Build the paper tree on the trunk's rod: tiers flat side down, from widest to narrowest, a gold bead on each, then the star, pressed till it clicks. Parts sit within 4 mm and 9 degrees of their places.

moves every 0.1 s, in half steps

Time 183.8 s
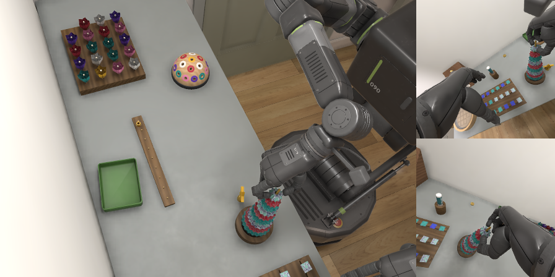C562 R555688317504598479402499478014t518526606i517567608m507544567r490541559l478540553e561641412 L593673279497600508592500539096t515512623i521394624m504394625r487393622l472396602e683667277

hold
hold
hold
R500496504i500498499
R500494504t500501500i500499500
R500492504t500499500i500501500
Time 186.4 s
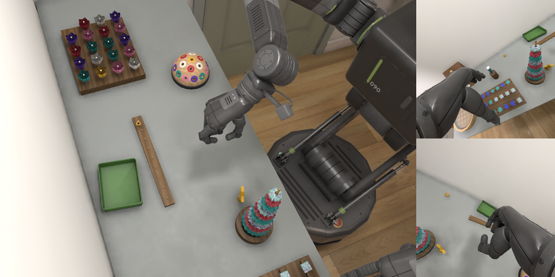C562 R528697353503598481404497472009t517529606i518564607m506543573r490540566l479539559e546649449 L593673279497600508592500539096t515512623i521394624m504394625r487393622l472396602e684667277

R417558570503492503500
R417560570503492503500e490542562
R418558568503492503500e493542559
R418560568503492503500e495542554
R417558570501494503500e497542550
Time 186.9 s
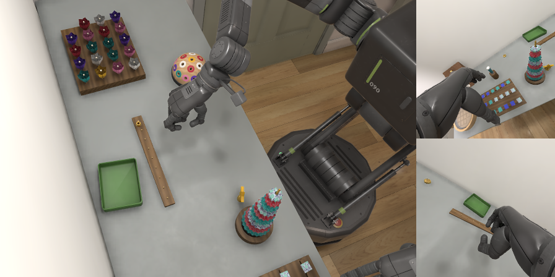C562 R505713371502599485407496465010t517529607i517565608m506543574r490540566l478539560e544659464 L593673279497600508592500539096t515512623i521394624m504394625r487393622l472396602e684667277

R417558570501494503500e499538542
R418558568501494503500
R418562566501496503500
R420564560
R426566550
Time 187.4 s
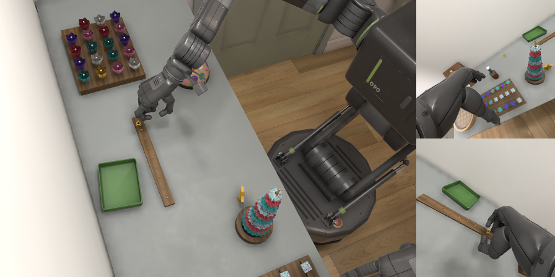C562 R485729386501599485408495461010t517529607i517565608m506543574r490540566l478539560e544669473 L593673279497600508592500539096t515512623i521394624m504394625r487393622l472396602e684667277

R438564537
R456552520
R476532508
R490514503
hold
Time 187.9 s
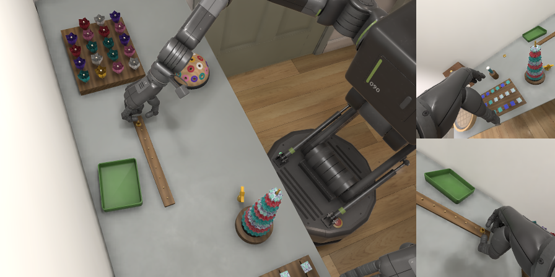C562 R477739390501599485408495462010t517529607i517565608m506543574r490540566l478539560e542675471 L593673279497600508592500539096t515512623i521394624m504394625r487393622l472396602e684667277

hold
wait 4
R503496497
hold
hold
hold
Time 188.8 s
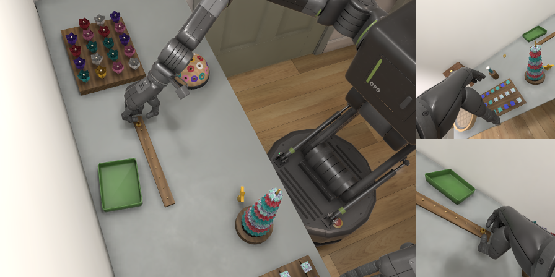C562 R477739390501599485408495462010t517529607i517565608m506543574r490540566l478539560e542675471 L593673279497600508592500539096t515512623i521394624m504394625r487393622l472396602e684667277

R491510495
R482522491
R484534492
R491532497
R500522500
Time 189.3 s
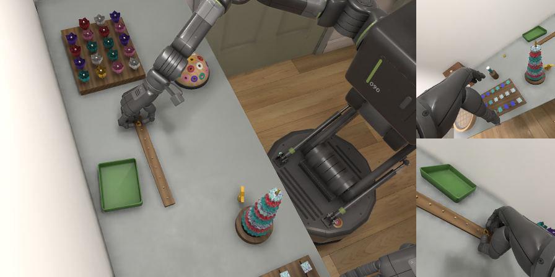C562 R474745388501599485408495462010t517529607i517565608m506543574r490540566l478539560e541677467 L593673279497600508592500539096t515512623i521394624m504394625r487393622l472396602e684667277

hold
hold
hold
hold
Rt500505500i500495500
hold
